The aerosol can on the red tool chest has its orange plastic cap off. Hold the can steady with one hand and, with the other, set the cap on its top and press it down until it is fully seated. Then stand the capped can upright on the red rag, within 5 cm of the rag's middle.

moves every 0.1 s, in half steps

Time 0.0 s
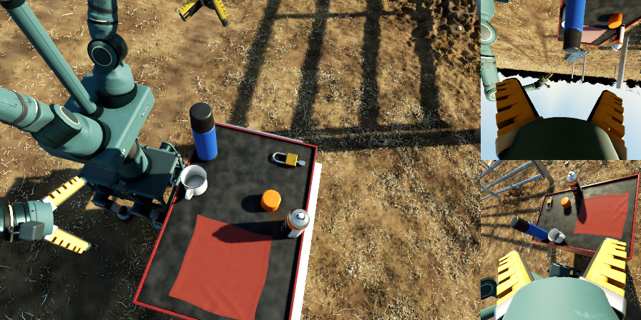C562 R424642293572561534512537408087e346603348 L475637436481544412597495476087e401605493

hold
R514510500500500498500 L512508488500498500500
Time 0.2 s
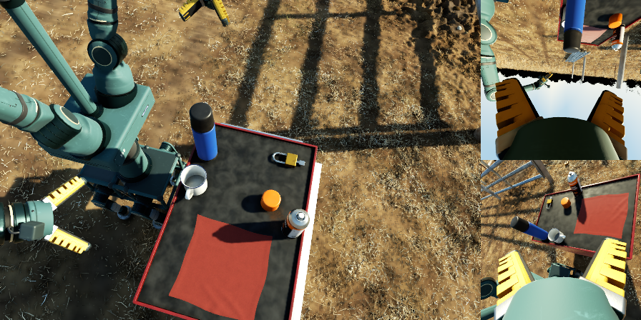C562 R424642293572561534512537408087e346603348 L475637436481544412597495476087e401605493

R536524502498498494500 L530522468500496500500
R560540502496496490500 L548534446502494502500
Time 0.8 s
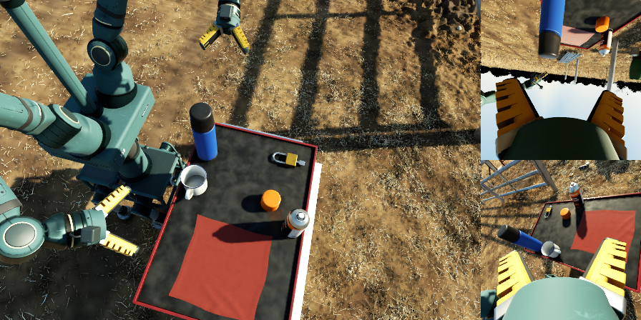C562 R445656293577553535520532407087e355606340 L492649418488545412599496484087e418609487

R582554504496496484500 L566546430500490500500
R582554504494498486500 L566546428500490502500
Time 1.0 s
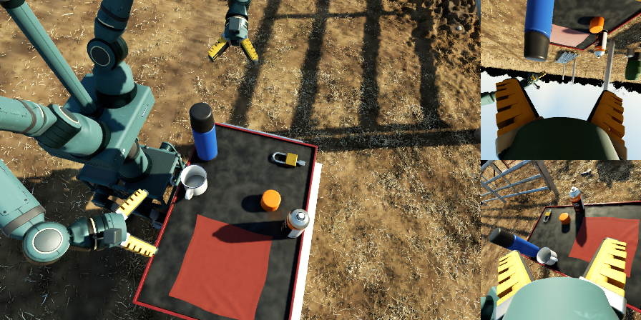C562 R454661294580549535523529407087e359608336 L498654410490545411599497487087e425612484

R582554502494498486500 L566546428502488502500
R582552504496496486500 L566546426502488500500
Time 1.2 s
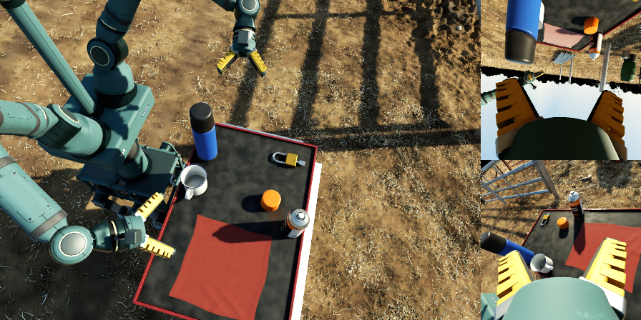C562 R462667294581546535526526407087e365611332 L505659403493546411600498491087e432615480

R582554502496496484500 L566548426502488500500
R582554502496496484500 L566548428500490500500
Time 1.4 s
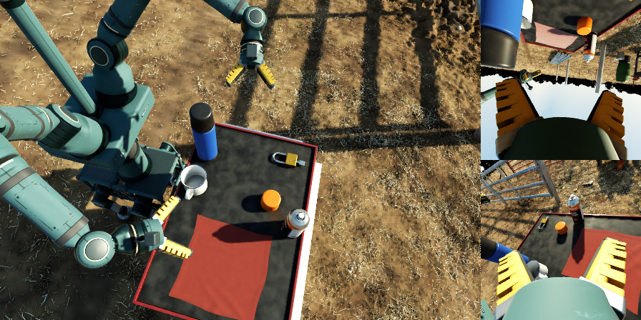C562 R471672294583542536528523407087e371614327 L512664395496547412600498494087e438620475

R580554504496496486500 L562550430500490500500
R582554504494496486500 L558554428500488500500
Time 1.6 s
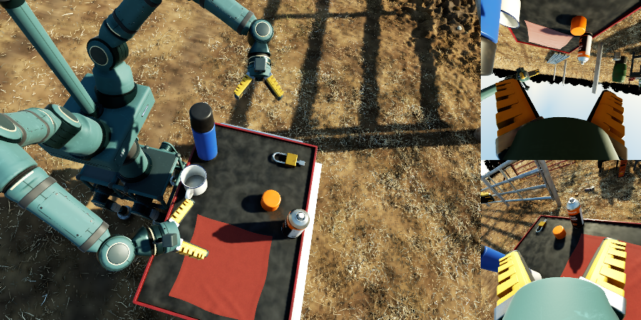C562 R479678294584539537531521407087e377619323 L518669388498547411600498497087e444625469

R582554502494498486500 L552558426502488502500
R582554504496498484500 L546564426502488502500
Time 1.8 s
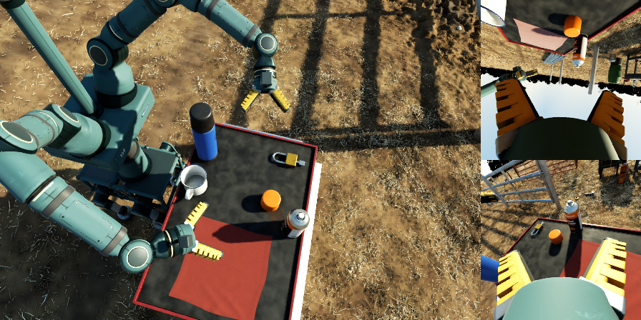C562 R488684295586535537533517407087e383624319 L523675380502547412600499501087e449629463

R582554504496496484500 L542570426502490500500
R582552504496496484500 L534574430500490500500
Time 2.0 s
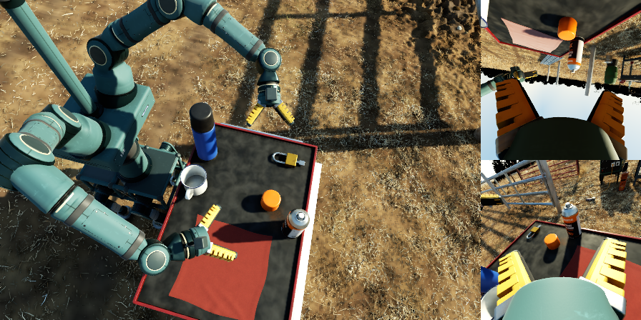C562 R496689295587531538536514408087e390631316 L527683372504548412600499504087e453635457

R582552504496496486500 L526576430500490500500
R582554506496496486500 L518580432502488502500
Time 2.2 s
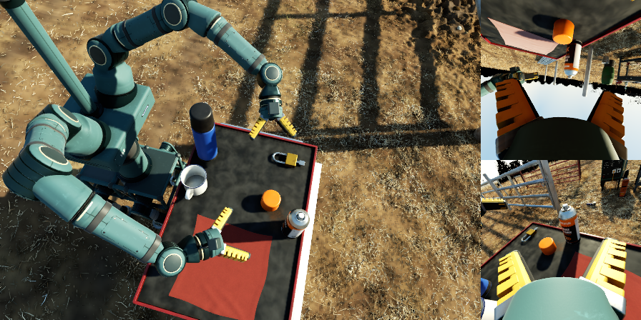C562 R505694295588527539538511408087e396638313 L529690365507548412600500508087e456641452

R582556508494496486500 L512586434502490502500
R580554508496498484500 L504588438500492500500
